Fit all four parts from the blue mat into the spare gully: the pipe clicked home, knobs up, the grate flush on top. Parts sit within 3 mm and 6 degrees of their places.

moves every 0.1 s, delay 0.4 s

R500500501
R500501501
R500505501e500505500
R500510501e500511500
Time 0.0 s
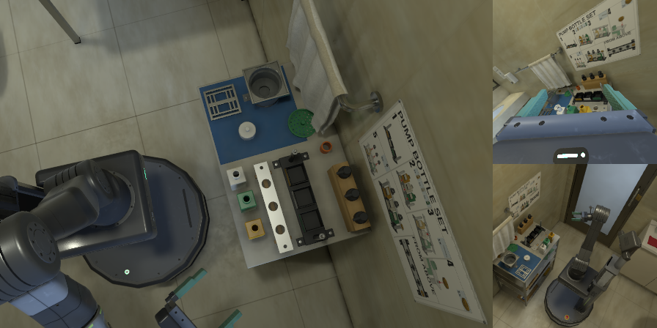C579 R488724223572517567558537428110e421643242

R500515501e500517501
R500519501e500520500
R500524501e501522498
R500527501e502523496
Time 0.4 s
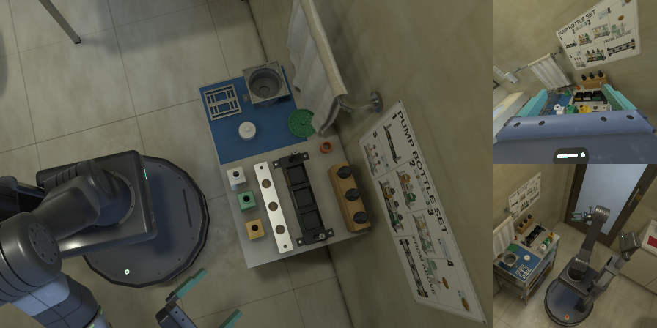C579 R488727223572517567558537428110e421645241

R500524501e501522498
R499521501e500521500
R499520502e500521500
R500521501e500521499
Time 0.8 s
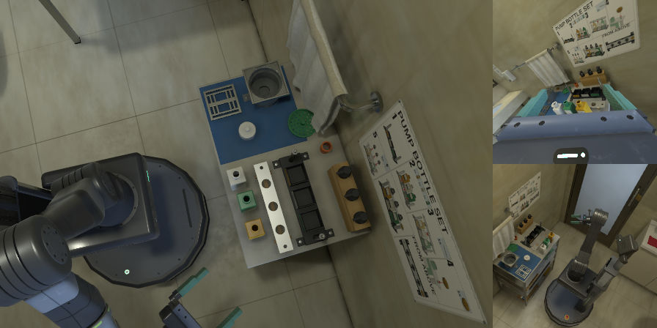C579 R488738223572517567558537428110e421654241

R500520501e500521500
R500520501e500521500
R500520501e500521501
R500521501e500522500
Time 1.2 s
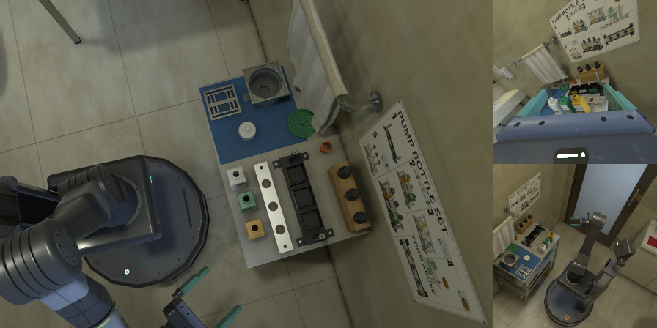C579 R488745223572517567558537428110e421663240

R500521501e500522500
R500521501e500522500
R500521501e500522500
R500521501e500521500
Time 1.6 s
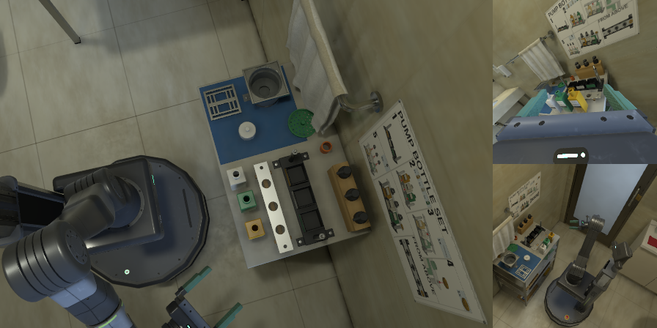C579 R488754223572517567558537428110e421673240

R500521501e500521499
R500520501e500521500
R500521501e500521500
R500520501e500521500
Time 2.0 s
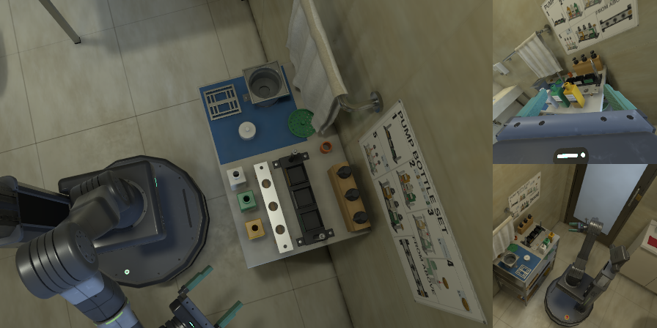C579 R488763223572517567558537428110e421682241

R499520501e500521500
R499518501e499520502
R500514501e498518504
R500508501e498512503
